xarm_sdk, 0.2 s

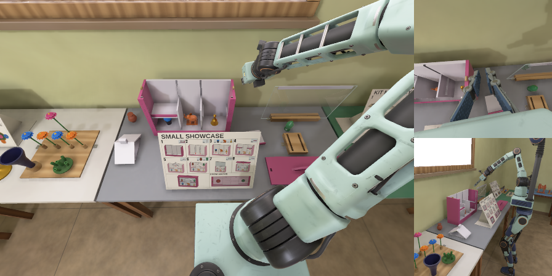R 608 -53 344, 66 -1 -75, 13 -98 13, 17. Base. Camera -9 134 811, 56 -1 -83, -1 -100 0
arm.set_servo_cartesian([607.7, -53.2, 344.4, 169.9, -40.5, 14.1])
arm.set_gripper_position(105)
base.move(0.0, 0.0, 0.0)

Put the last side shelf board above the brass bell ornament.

arm.set_servo_cartesian([602.5, -72.1, 327.4, 172.0, -39.8, 3.8])
base.move(-0.2, 0.0, 0.0)
